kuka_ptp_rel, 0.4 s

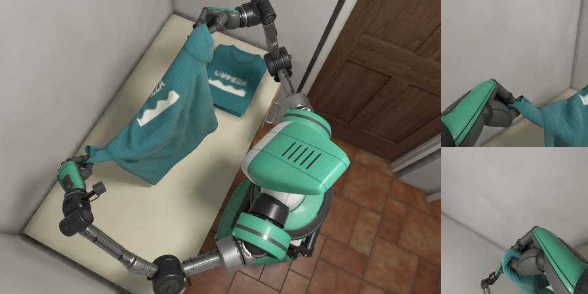R joints 92 50 -13 103 94 -68 99, 445 -176 1471, 9 99 7, 100 -9 -2, 0, tips 14 40 124, 22 52 126, 2 49 126, -12 47 121, -28 87 110. L joints 96 49 -39 73 99 -74 13, 616 239 1265, 13 -64 -76, -90 25 -37, 0, tips 16 -46 123, 23 -54 127, 3 -47 125, -13 -47 122, -28 -49 109. Torso joints 214. Base. Camera 142 349 2187, 14 -33 -93, -90 -43 2

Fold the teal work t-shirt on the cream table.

R: PTP_REL {A1 -8.70, A2 4.78, A3 4.83, A4 3.20, A5 2.00, A6 0.11, A7 -4.56}
L: PTP_REL {A1 5.99, A2 0.74, A3 -1.01, A4 2.49, A5 -9.57, A6 1.54, A7 -0.78}
